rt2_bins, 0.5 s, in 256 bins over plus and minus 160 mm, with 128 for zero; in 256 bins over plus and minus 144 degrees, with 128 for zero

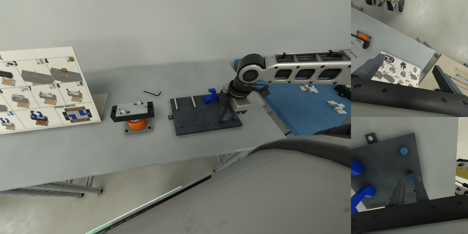R 295 -332 65, -1 0 -100, -97 24 0, 21. L 325 393 495, 0 0 -100, 0 100 0, 110. Base. Head -23 54. Camera 107 -28 458, 54 -23 -81, -39 -92 0

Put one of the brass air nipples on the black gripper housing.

0 127 128 117 128 128 128 192 128 128 128 128 128 128 0 128 128 128 128 128
